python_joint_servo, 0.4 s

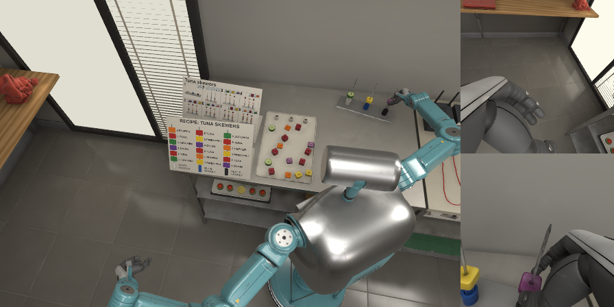R joints 21 86 -32 69 77 -30 62, 467 -703 123, 41 21 -89, 47 -88 0, 15, tips 16 26 124, 16 67 125, 7 44 66. L joints 110 115 -68 70 102 -96 36, 218 684 340, 37 -64 -67, -52 -74 42, 36, tips 15 -21 125, 21 -72 126, 4 -72 125. Torso joints 353. Base. Camera -176 470 1433, 49 -19 -85, -45 -89 -6
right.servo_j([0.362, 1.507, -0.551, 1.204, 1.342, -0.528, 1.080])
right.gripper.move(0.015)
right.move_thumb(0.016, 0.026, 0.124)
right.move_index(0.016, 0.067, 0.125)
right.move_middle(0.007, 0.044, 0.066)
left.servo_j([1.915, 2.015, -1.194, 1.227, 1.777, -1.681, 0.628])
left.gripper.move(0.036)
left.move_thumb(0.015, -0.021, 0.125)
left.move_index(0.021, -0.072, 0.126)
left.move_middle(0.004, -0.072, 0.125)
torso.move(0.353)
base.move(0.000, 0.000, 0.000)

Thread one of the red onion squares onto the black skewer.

right.servo_j([0.355, 1.435, -0.561, 1.151, 1.296, -0.487, 1.073])
right.gripper.move(0.000)
right.move_thumb(0.016, 0.031, 0.123)
right.move_index(0.016, 0.063, 0.124)
left.move_thumb(0.015, -0.022, 0.125)
left.move_index(0.021, -0.073, 0.126)
left.move_middle(0.005, -0.073, 0.125)
